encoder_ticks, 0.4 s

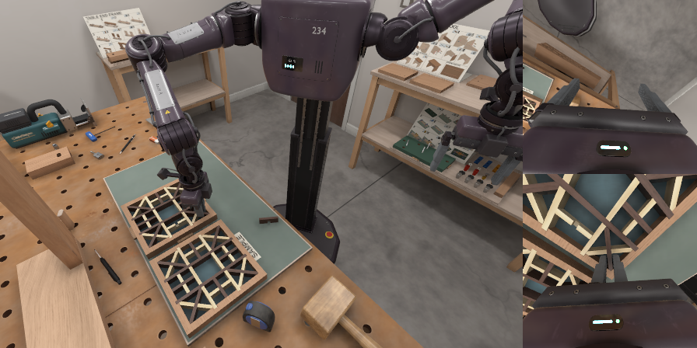R joints 82 40 -107 90 -69 -6 35, 484 -200 48, -1 -1 -100, -96 -27 1, 12. L joints 14 129 -19 125 -65 30 120, 329 433 291, 0 0 -100, 0 100 0, 110. Torso joints 875. Base. Camera 906 192 702, -67 -29 -68, -38 92 -2
2986,2499,835,3070,1263,1984,2442,12,2206,3520,1830,3465,1308,2387,3409,110,875,0,0,2048

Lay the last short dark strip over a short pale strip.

2990,2436,859,3112,1225,1970,2505,20,2205,3519,1830,3464,1308,2387,3408,110,875,0,0,2048
